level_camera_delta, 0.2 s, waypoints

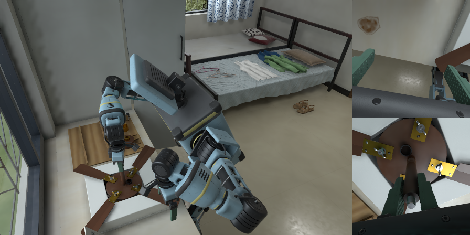R -261 889 848, 0 100 0, 12 0 -99, 21. L -31 784 566, 0 100 1, -40 0 92, 110. Base. Camera 1089, 0 58 82, 100 0 0

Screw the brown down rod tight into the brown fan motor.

R500500501502504501489 L500500500499500500500 B500500500
